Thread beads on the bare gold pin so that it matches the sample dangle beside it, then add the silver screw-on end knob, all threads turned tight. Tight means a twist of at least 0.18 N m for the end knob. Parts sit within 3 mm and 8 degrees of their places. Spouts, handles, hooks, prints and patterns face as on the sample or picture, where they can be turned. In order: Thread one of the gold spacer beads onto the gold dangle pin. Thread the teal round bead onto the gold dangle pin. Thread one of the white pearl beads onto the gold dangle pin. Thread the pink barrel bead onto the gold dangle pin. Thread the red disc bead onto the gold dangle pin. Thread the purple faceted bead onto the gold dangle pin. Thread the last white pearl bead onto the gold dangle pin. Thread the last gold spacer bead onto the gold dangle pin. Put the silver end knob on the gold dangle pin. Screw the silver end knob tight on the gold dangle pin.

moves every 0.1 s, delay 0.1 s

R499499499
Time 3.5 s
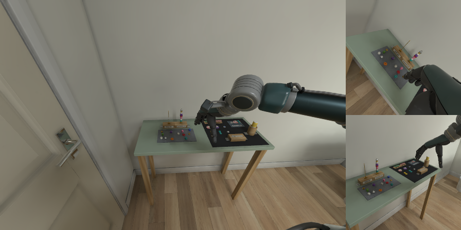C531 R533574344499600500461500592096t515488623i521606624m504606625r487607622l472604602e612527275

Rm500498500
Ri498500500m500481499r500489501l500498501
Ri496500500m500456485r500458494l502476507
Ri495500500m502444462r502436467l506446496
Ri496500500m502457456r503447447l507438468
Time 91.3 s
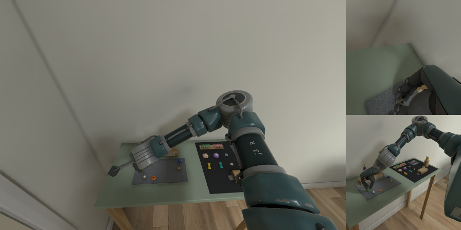C531 R460625335499600500444500583007t515534624i524553626m506558626r490542559l479541554e549542330

R504487510501518499500
R503487510501517500500
R503487510500517500500e493492499
R504487510500517500500e492490498
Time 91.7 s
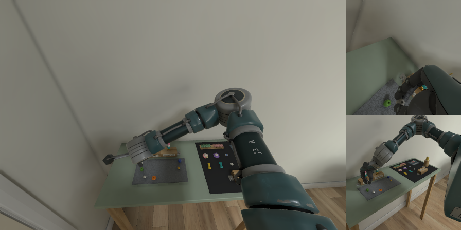C531 R461619340499600500467500594007t515534624i524553626m506558626r490542559l479541554e547540329

R504488509500517500500e493494499
R503488510500517500500e491495499
R503487510500518499500e491497500
R503487510500518499500e490495499
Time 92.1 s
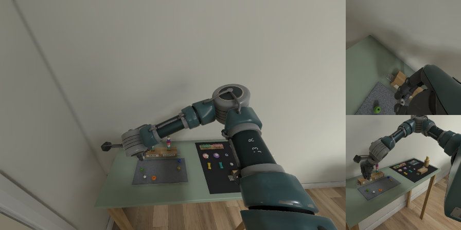C531 R463615345499600500492500600007t515534624i524553626m506558626r490542559l479541554e544537329

R504487509500517500500
R504487510501517500500
R504487510501517499500
R503487510500517499500
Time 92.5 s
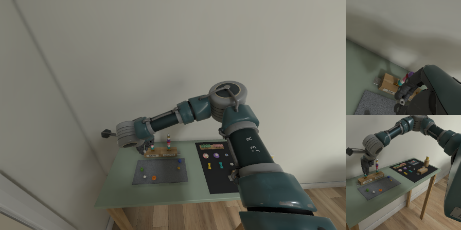C531 R465609349499600500517500598007t515534624i524553626m506558626r490542559l479541554e540535328

R503487510500517500500
R504488510500517500500
R503488510500517500500
R503488510500518500500
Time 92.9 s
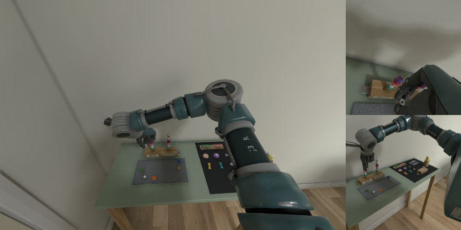C531 R467604354500600500541500591007t515534624i524553626m506558626r490542559l479541554e537534328

R504490511501518500500e489496498
R505492515501515499500t500505498i500500499m500495497r500500501
R507492521500510499500
R508494522500505500500
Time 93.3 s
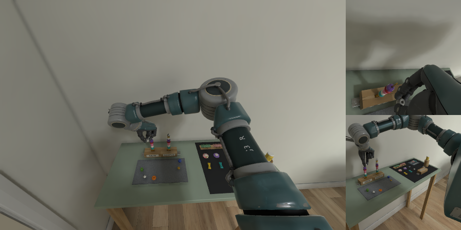C531 R468600360500600500562500578007t515534624i524553626m507557626r490542559l479541554e533532327

R508497518
R505499510
hold
R499500499
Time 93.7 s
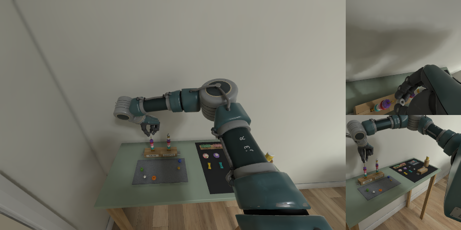C531 R471598368500600500566500575007t515533624i524554625m507557625r490542560l479541554e534533327

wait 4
R499499498
hold
hold
hold
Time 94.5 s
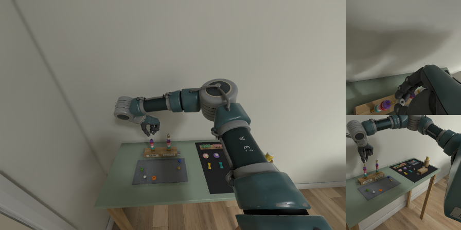C531 R471598368500600500566500575007t515533624i524554625m507557625r490542560l479541554e534533328

R498502501
R497505503
R497507502
R498506501
R499506499
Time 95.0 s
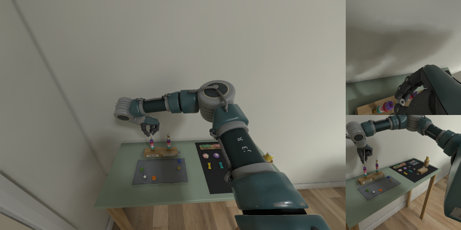C531 R470600369500600500566500575007t515533624i524554625m507557625r490542560l479541554e533534328

R500507499
R500509499
R500511499
R499511498
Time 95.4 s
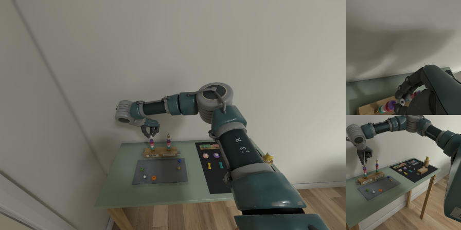C531 R470604369500600500566500575007t515533624i524554625m507557625r490542560l479541554e532536328

R499509498
R499505498
hold
hold
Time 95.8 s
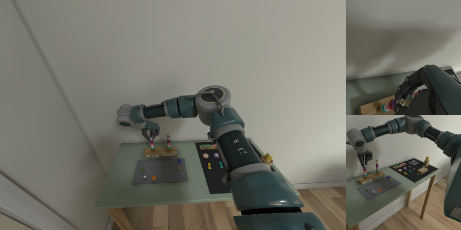C531 R470607369500600500566500575007t515533624i524554625m507557625r490542560l479541554e532538329

hold
Rt500503499m500498499
Rt500499500m500499500
Ri500501500m500501500
Rt500498500i500502500m500502500
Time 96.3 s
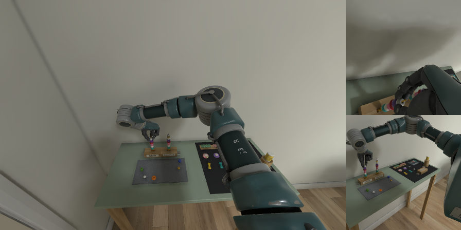C531 R470608369500600500566500575008t515532624i524554625m507558626r490542560l479541554e532538329

Rt500498500i500503500m500503500
Rt500497500i500504500m500503500
Rt500495500i500510500m500507500r500500502l500500502
Rt500497500r500498503l500499504
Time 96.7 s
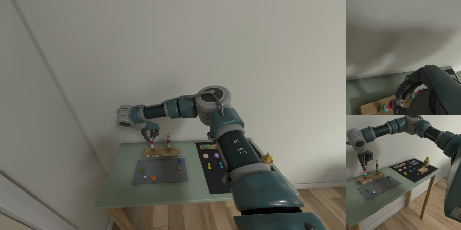C531 R470607369500600500566500575014t515530624i524557625m507561626r490542560l479541554e532538329

Rt500499500r500498503
Rr500499503l501498503
Rl501499502
Rr500500502
R501500498r500500502l500500501
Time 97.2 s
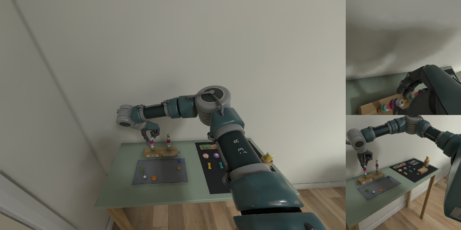C531 R470607369500600500566500575023t515528624i524565625m507566626r490540564l479539559e532538329

R503499496
R507499492
R511499488e512494499
R513500487
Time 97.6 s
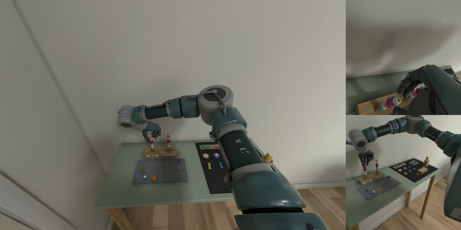C531 R472608367500600500566500575023t515528624i524565625m507566626r490540566l479539559e534538329

R510499489
R506500493
R501500497499500500500
hold
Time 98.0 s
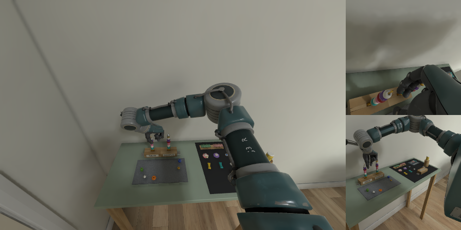C531 R476608364500600500566500575023t515528624i524565625m507566626r490540566l479539559e538536329

hold
R500499498
Rt500499501i500503501m499499499
Rt500491502i499512503m499492494
Rt499477502i497526502m498479476
Rt500466499i494532499m499478460
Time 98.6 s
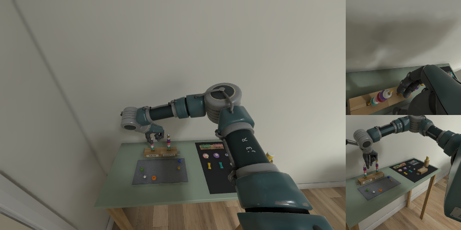C531 R476608364500600500566500575026t515526625i524569626m506564624r490540566l479539559e538536329

Rt500468497i495528496m500486459
Rm500498474
Ri496507498m501499490
Rm501501495
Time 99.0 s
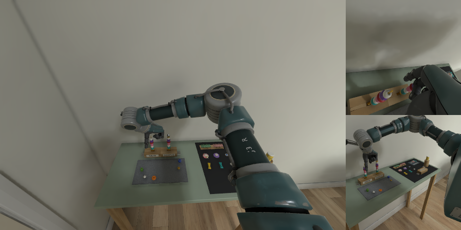C531 R476608364500600500566500575068t515490624i518603625m505543579r490540566l479539559e538536329

hold
hold
R500499492t500510502i500495502
R501500483t500516502i500489502
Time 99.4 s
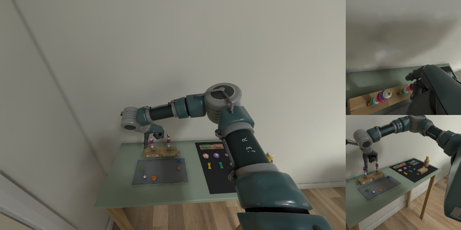C531 R476608364500600500566500575072t515488623i515606624m506544574r490540566l479539559e538536329

R505501470t500515499i500489501
R510503459500501500500t500511495i500488498
R520508455500506500500t500509490i500490492e513498499
R531512457500510499500t501511484i500487485
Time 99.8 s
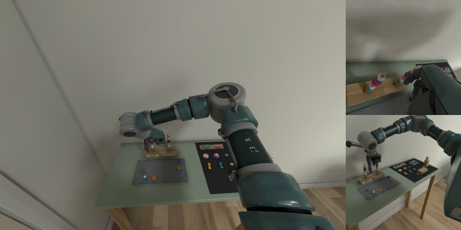C531 R479608353500600500566501575048t515505623i515593625m506544574r490540566l479539559e541536328

R538516462500512499500t501510486i501489484
R541519468500513500500t501511491i501490490
R540527481500513500500t501510497i502490496
R534534494500511499500t501505499i501493499
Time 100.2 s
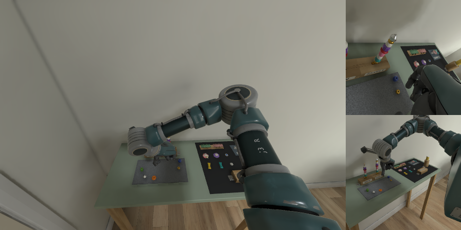C531 R494615337499600501577500563028t516517607i516577608m506544574r490540566l479539559e550538328

R520537511500506499500t500502500i501495500e509518502
R507534523i500496500e501517503
R500525523e496513503
R499515515t500502500e497509502
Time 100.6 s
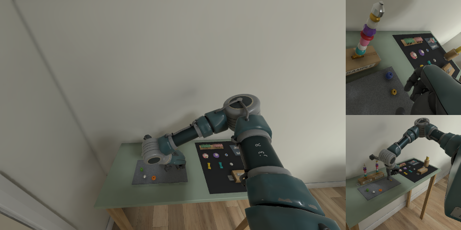C531 R503629341500600500583500555018t517523607i517569608m506544574r490540566l479539559e555546329

R499506506t501504500i500499500e498502500
Rt501503499i501496499e499502500
Rt500501500i500499500
Rt500502499i500497499
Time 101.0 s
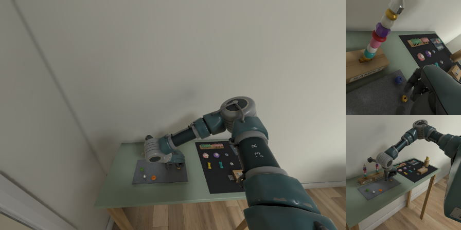C531 R503633345500600500583500555014t517526607i517566608m506544574r490540566l479539559e554547330

R500501499t500501500i500502500
R503503498
R508507497
R513511496
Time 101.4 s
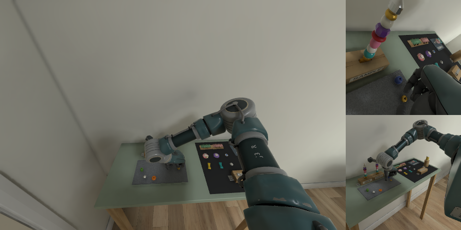C531 R503634345500600500583500555013t517527606i518566607m506544574r490540566l479539559e555548330

R514514496
R510513497
R505511498
R501506499
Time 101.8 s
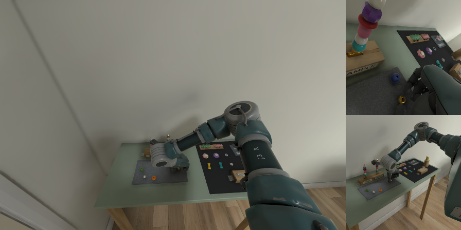C531 R508640344500600500583500555013t517527606i518567607m506544574r490540566l479539559e558551329

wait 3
Ri499500501
hold
R499500499t500505500i500496500
Ri500495500
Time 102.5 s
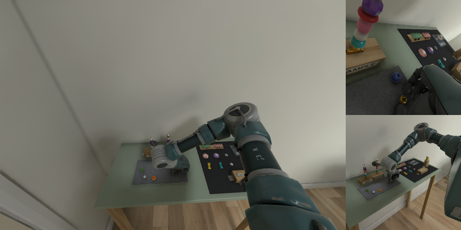C531 R509641344500600501583500555013t517527606i517567608m506544574r490540566l479539559e558552329

hold
Ri500496500
Rt500501500i500496500
Rt500501500i500496500
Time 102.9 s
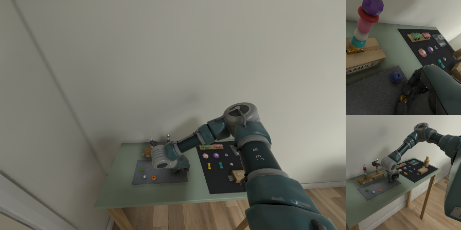C531 R509641344500600500583500555005t517532606i518562607m506544574r490540566l479539559e558552329

Rt500502500i500496500
Rt500503500i500496500
Rt500499500i500500501
Rt500501499i500498499m500500499r500501499l500500499
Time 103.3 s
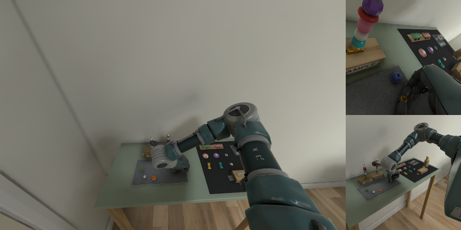C531 R509641344500600501583500555003t517533607i518558608m506544574r490540566l479539559e558552329

Rt501503498i501497498m500500497r500500497l501500497
hold
Rt501504499i501497499m500500497r500500497
Rt500503499m500500497r500500497l501500497
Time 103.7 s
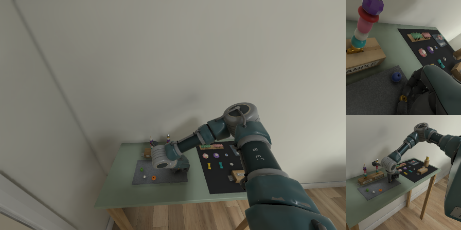C531 R509641344500600500583500555002t518534606i519558607m506544571r490540563l479539557e558552329

R500500499m500500497
Ri500496499m500500497r500500497
Rt500503499m500500497l500501498
hold
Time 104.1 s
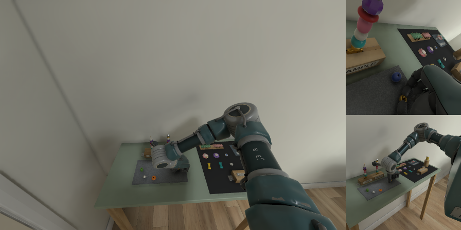C531 R509641344500600501583500555002t518534606i519558607m507544568r491540560l480539554e558552329

Rm500500497r499501498
R500497498
R500491498m500501499l500501499
R497481500
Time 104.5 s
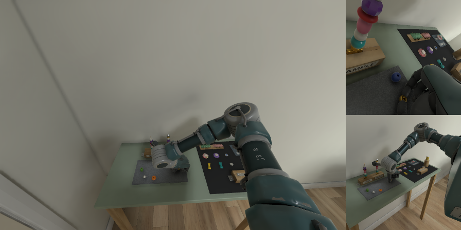C531 R509641344500600500583500555002t518534606i518558608m507544564r490541558l479540553e558552329

R494470503500499500500r500502499
R487462507499496500500
R480457511499493500500e495475497
R475455514500491500500
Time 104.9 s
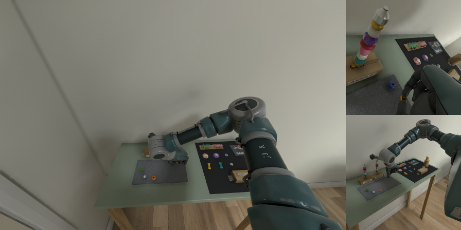C531 R505628346500600500581500559002t518534606i518558608m507545565r490542557l479541552e559547328

R474454516500491500500
R473455517500490500500
R471459518500490500500
R467467520500491500500
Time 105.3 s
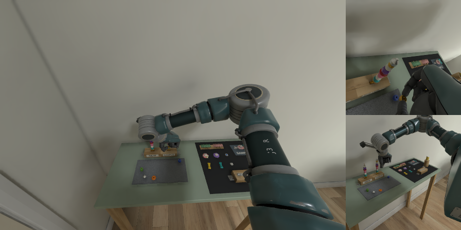C531 R494608353500600500572500569002t518534606i518558608m507545565r490542557l479541552e555537327

R464479522500494500500e469492502
R463491523e465497503
R464501522501499500500
R470506517
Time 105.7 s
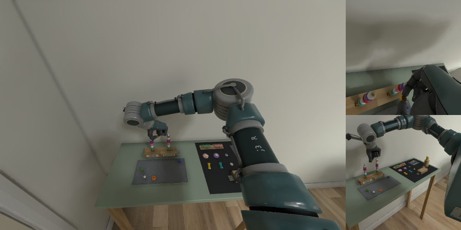C531 R479602363500600499567501574002t518534606i518558608m507545565r490542557l479541552e543533328

R480506512
R489504506
hold
R499500499
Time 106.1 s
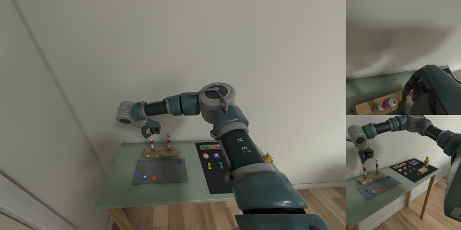C531 R472604368500600499567500575002t518534606i518558608m507545565r490542557l479541552e534536328

hold
hold
R499502500
R499504501
R499506500
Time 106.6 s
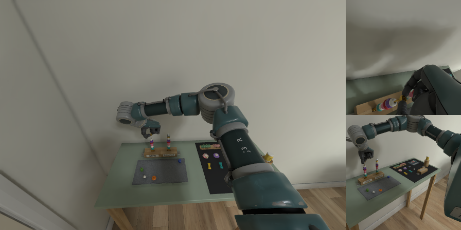C531 R472604368500600500567500575002t518534606i518558608m507545565r490542557l479541552e533536328

R499506499
R499506499
R499506499
R499506498i501495497
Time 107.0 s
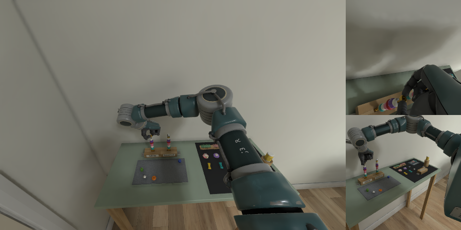C531 R471607368500600500567500575002t518534606i518558608m507545565r490542557l479541552e533538329

R500506498
hold
hold
R499499499
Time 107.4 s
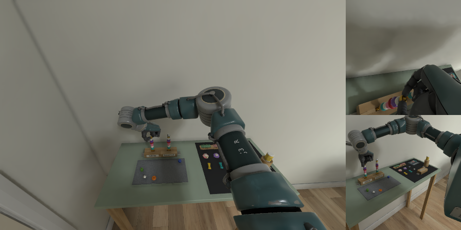C531 R472609368500600500567500575002t518534606i518558608m507545565r490542557l479541552e533539329

hold
Rt500503499i501496498
Rt500501500i500499500
Rt500499500i500501500
Rt500498500
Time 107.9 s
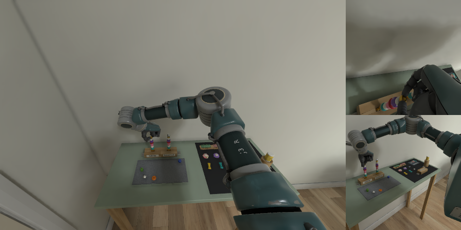C531 R471609368500600500567500575002t518534606i518558608m507545565r490542557l479541552e533539329

Rt500498500i500502499
Rt500497500i500503500
Rt500495501i499506500m500500501r500499501l500500501
Rt500497500m500499505r500500502
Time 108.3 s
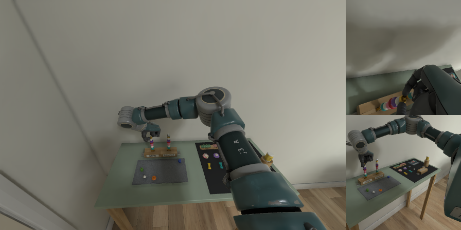C531 R471609368500600500567500575007t518531606i518561608m507545565r490542557l479541552e533539329

Ri499504500m500499507r500498506l500498505
Rm500499507
Rm500500505r500500504l500499503
Rr500500502l500500503
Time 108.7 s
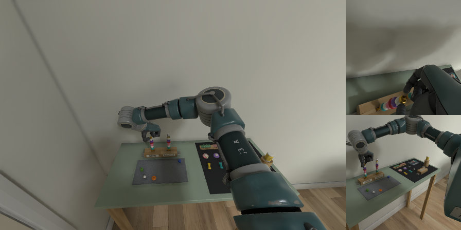C531 R471609368500600500567500575011t518528606i517566608m507544572r490540563l478539557e533539329

R500499498r500500502l501500502
R503499495r500500502
R507498490r500500502l501500501
R511498480l500500501e513494499
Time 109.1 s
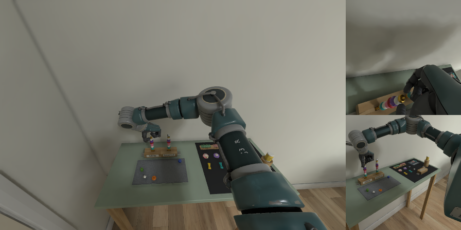C531 R472609367500600500567500575011t518528606i517566608m507544574r490541565l479539559e533539329

R513499471e515492498
R511500463500500500500e513493498
R507501461
R503501469
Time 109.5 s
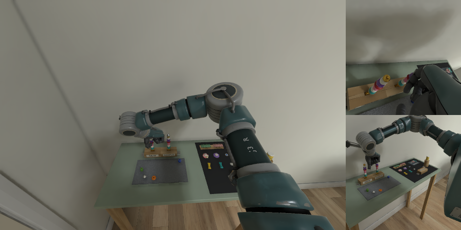C531 R477609355500600500567500575011t518528606i517566608m507544574r490541566l479539560e539536329

R501500480
R501499490
hold
hold
